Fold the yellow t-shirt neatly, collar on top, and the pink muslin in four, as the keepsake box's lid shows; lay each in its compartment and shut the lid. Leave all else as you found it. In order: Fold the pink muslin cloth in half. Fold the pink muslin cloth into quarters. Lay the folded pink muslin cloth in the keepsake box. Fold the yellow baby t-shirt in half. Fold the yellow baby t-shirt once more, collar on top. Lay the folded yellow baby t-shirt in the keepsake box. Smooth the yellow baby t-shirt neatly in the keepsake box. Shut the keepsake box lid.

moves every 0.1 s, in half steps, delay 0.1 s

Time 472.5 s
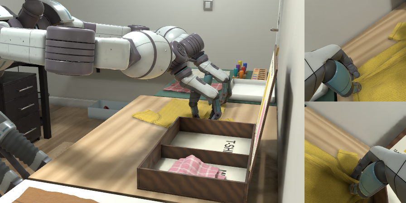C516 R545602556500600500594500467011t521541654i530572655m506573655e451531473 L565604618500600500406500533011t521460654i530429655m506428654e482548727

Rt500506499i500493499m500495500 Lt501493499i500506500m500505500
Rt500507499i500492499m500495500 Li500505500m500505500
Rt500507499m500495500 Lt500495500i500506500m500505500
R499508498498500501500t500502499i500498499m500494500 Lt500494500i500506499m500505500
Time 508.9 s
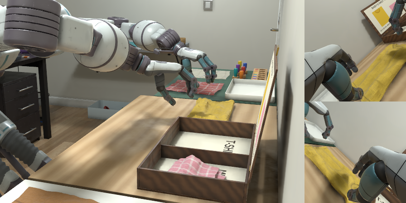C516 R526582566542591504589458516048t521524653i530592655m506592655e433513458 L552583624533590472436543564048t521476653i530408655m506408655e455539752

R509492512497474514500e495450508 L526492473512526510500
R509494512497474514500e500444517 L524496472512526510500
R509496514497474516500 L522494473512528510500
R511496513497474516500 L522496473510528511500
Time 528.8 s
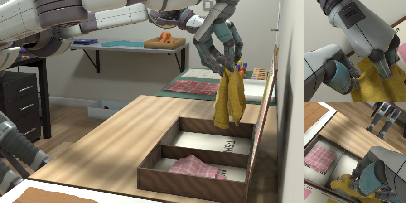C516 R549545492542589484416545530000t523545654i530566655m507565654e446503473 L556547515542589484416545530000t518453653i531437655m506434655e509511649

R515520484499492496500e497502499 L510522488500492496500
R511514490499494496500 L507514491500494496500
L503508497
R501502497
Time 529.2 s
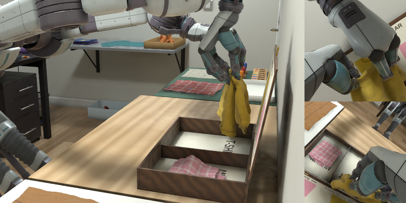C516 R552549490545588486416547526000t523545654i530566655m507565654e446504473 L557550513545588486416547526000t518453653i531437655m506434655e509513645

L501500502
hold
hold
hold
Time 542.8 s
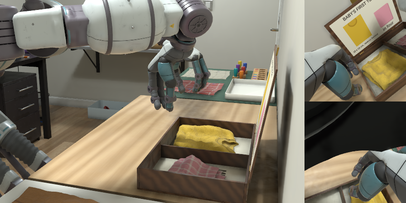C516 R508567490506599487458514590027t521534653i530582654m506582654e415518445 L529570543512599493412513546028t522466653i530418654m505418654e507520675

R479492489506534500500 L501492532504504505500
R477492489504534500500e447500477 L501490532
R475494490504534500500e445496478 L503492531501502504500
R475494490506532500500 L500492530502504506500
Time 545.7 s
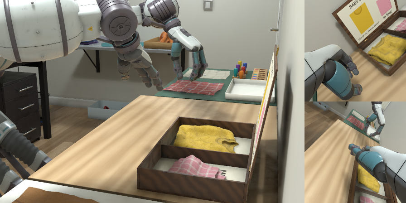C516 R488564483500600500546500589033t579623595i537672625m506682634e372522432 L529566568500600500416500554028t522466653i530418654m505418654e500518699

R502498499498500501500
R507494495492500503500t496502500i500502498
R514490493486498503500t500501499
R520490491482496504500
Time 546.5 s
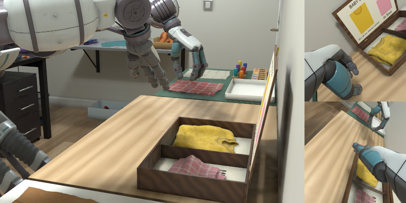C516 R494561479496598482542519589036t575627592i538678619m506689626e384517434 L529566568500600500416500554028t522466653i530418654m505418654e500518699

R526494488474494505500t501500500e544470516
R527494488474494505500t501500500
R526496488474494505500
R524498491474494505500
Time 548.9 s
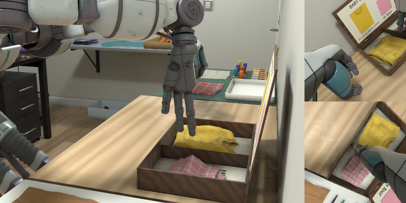C516 R514565469483555418529582549035t573628591i538678619m506689626e420503452 L529566568500600500416500554028t522466653i530418654m505418654e500518699

R502510493501500504500
R504510494501498504500e508498505
R504510494
R502510495499500503500
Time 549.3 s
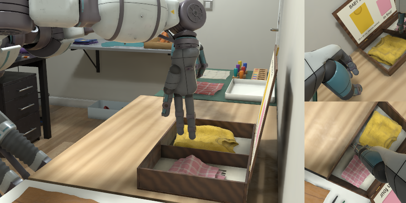C516 R515567467482555419527582550035t573628591i538678619m506689626e421503452 L529566568500600500416500554028t522466653i530418654m505418654e500518699

R499512496
R499512498501500502500
R501510497501500502500
R502510499
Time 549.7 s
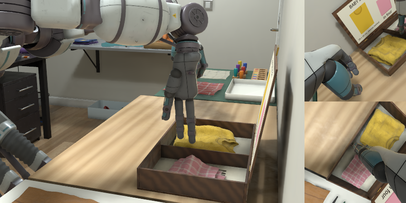C516 R515569467481555419525583550035t573628591i538678619m506689626e422505452 L529566568500600500416500554028t522466653i530418654m505418654e500518699

R500512500
R500512500
R499512498
R500512500
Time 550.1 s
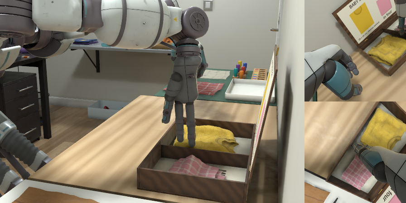C516 R515571467481555419525583550035t573628591i538678619m506689626e422506452 L529566568500600500416500554028t522466653i530418654m505418654e500518699

R500512500
R500512500
R500512500
R498512501
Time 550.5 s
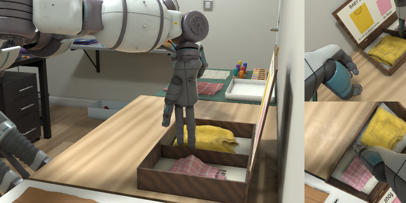C516 R515574467481555418525583550035t573628591i538678619m506689626e423507452 L529566568500600500416500554028t522466653i530418654m505418654e500518699

R500512500
R500512500
R500512500
R500512500
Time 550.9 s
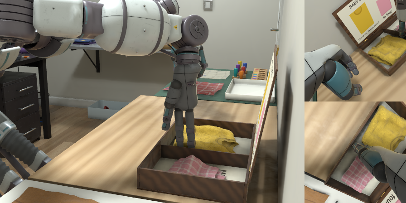C516 R515576467481555419525583550035t573628591i538678619m506689626e423508452 L529566568500600500416500554028t522466653i530418654m505418654e500518699

R500510500
R500506500
hold
hold
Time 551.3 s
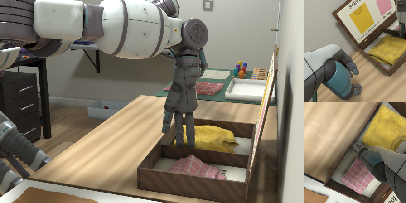C516 R515578467481555419525583550035t573628591i538678619m506689626e423509452 L529566568500600500416500554028t522466653i530418654m505418654e500518699

R502500499
R506502498502498499500e501494502
R509504497
R511502496503500497500
R512504498503500497500
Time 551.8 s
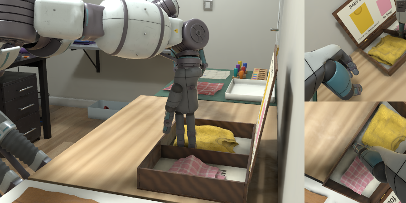C516 R516579466482555419525583551035t573628591i538678619m506689626e423508452 L529565568500600500416500554028t522466653i530418654m505418654e500518699

R513504495503500497500
R513504495503498497500
R515502494
R515502494502500495500
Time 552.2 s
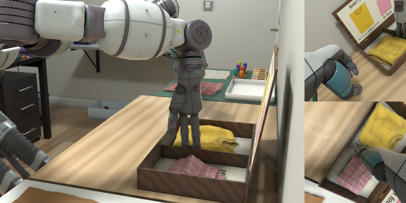C516 R519580465483558420527581553035t573628591i538678619m506689626e424510452 L529566568500600500416500554028t522466653i530418654m505418654e500518699

R516504496
R513504495503500497500
R514504497503498497500
R513504495503498497500
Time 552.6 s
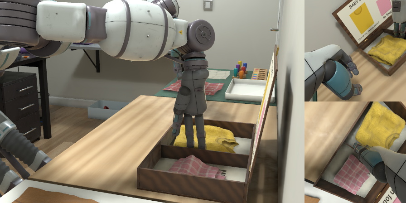C516 R522580464485560421529579554035t573628591i538678619m506689626e425511452 L529566568500600500416500554028t522466653i530418654m505418654e500518699

R513506495503498497500
R516504496502500495500
R516504496502500495500
R516504496502500495500
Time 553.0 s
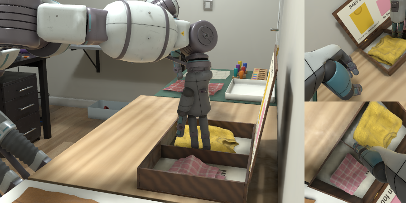C516 R525581464487562422531577556035t573628591i538678619m506689626e425512452 L529566568500600500416500554028t522466653i530418654m505418654e500518699

R513504495502498495500
R514504497503498497500
R514504497503498497500e503500501
R514504497502500495500e503498501
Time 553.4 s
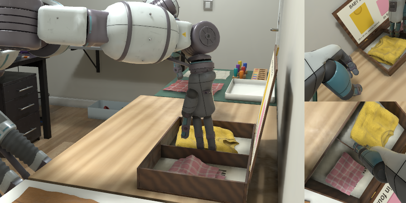C516 R528582463489563423532575557035t573628591i538678619m506689626e425513452 L529566568500600500416500554028t522466653i530418654m505418654e500518699

R514504497502500495500
R513504500505498496500
R513504501506498498500
R512504504506498498500
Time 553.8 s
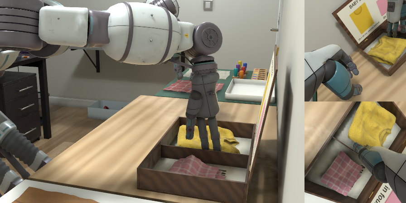C516 R531583463491565425534573559035t573628591i538678619m506689626e426513453 L529565568500600500416500554028t522466653i530418654m505418654e500518699

R512506504504498499500
R510504503504500499500
R506504504
R503502503502500499500
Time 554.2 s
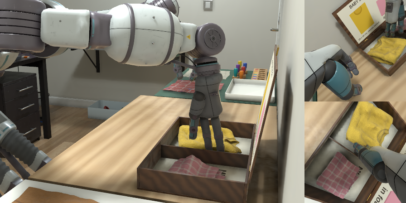C516 R534584463492568427535570562035t573628591i538678619m506689626e427515453 L529566568500600500416500554028t522466653i530418654m505418654e500518699

hold
hold
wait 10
R501500502
R500500506
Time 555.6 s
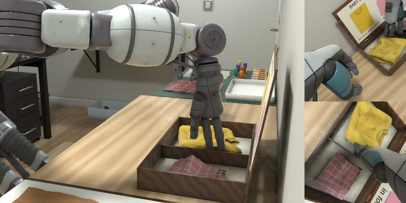C516 R534584464493569428535570563035t573628591i538678619m506689626e427515453 L529566568500600500416500554028t522466653i530418654m505418654e500518699

R501500508
R502500510
R500500511
R500500513502498499500
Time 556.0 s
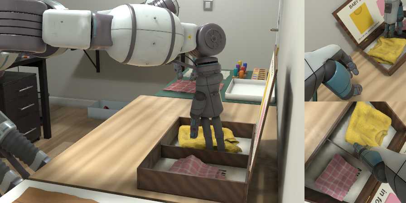C516 R534584465493569428535570563035t573628591i538678619m506689626e428515454 L529566568500600500416500554028t522466653i530418654m505418654e500518699

R500500513
R500500513
R500500513
R502500510
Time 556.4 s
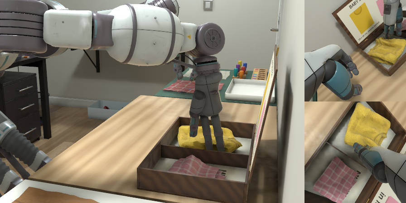C516 R534585468494569428534569564035t573628591i538678619m506689626e428515454 L529566568500600500416500554028t522466653i530418654m505418654e500518699

R501500508
R500500506502500499500
hold
hold
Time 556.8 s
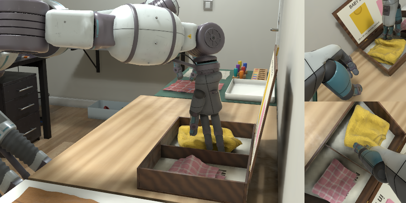C516 R534584470494570428535569564035t573628591i538678619m506689626e429515454 L529566568500600500416500554028t522466653i530418654m505418654e500518699

R500502500
hold
hold
R498500494498500501500e498490501
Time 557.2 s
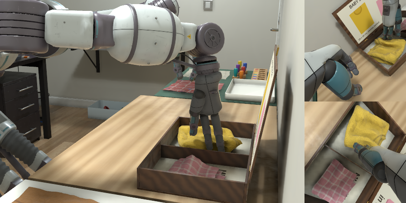C516 R534585470494570429535568564035t573628591i538678619m506689626e428515454 L529566568500600500416500554028t522466653i530418654m505418654e500518699

R496498489
R496496482499502503500
R494496479499502503500
R494494479497502503500
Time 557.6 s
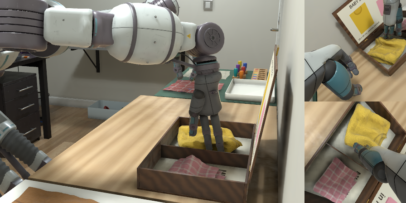C516 R534584467492569428534570563035t573628591i538678619m506689626e428514454 L529565568500600500416500554028t522466653i530418654m505418654e500518699

R495490481
R494484485497500503500
R495480487498500505500
R495476491498500505500
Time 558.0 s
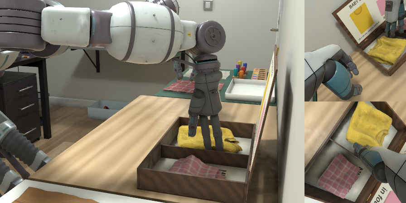C516 R532582463491567427533571562035t573628591i538678619m506689626e427513454 L529566568500600500416500554028t522466653i530418654m505418654e500518699

R493474494497502503500
R495470498497502503500
R496470500498500505500
R496472501e500482504
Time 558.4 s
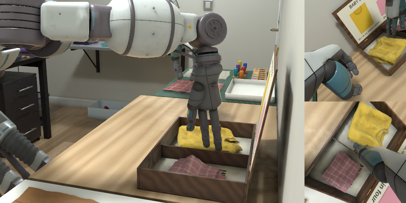C516 R531576462488566426531573560035t573628591i538678619m506689626e427511454 L529566568500600500416500554028t522466653i530418654m505418654e500518699

R494474502499500503500e499484503
R493474505501502502500e501484504
R493476505501502504500
R494476507
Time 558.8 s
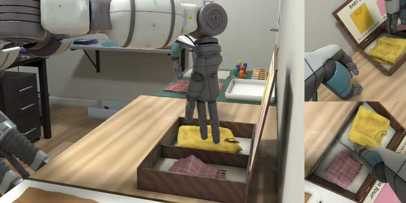C516 R530571463487566426530574560035t573628591i538678619m506689626e427508455 L529566568500600500416500554028t522466653i530418654m505418654e500518699

R495476508501500502500
R493476511501500502500
R494476513501500504500
R495478515
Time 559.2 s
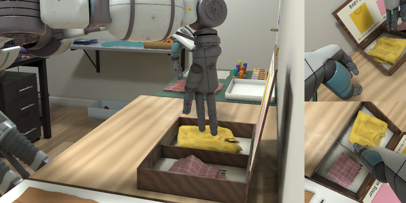C516 R528566464486566426529574561035t573628591i538678619m506689626e427506455 L529566568500600500416500554028t522466653i530418654m505418654e500518699

R497480514
R496484512499500503500
R496488508
R500494504
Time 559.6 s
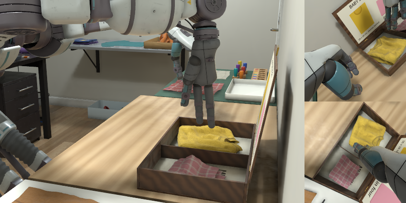C516 R527561468485566426527575561035t573628591i538678619m506689626e427504456 L529566568500600500416500554028t522466653i530418654m505418654e500518699

hold
hold
hold
R499500509
R499500520
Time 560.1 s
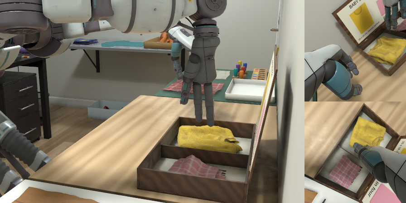C516 R527561468485566426527575561035t573628591i538678619m506689626e428504456 L529566568500600500416500554028t522466653i530418654m505418654e500518699

R498500530503500501500e505492507
R497500537
R497500544
R498498546
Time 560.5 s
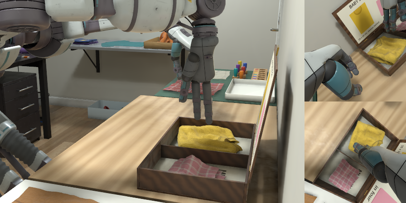C516 R527561475484566427527574561035t573628591i538678619m506689626e429503458 L529566568500600500416500554028t522466653i530418654m505418654e500518699

R496500548
R496500548503500501500
R496502548e513494512
R496500546503502501500e514490514
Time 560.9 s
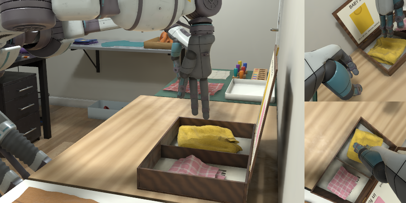C516 R526561485484567427526574562035t573628591i538678619m506689626e432502460 L529566568500600500416500554028t522466653i530418654m505418654e500518699

R496500546
R497502544503500501500
R497504544
R497508544
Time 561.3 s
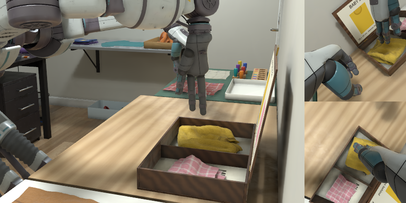C516 R525561493484567428526573563035t573628591i538678619m506689626e434501462 L529566568500600500416500554028t522466653i530418654m505418654e500518699

R495516544501500502500
R497522544e516504513
R497524539501500502500e516500515
R497522533
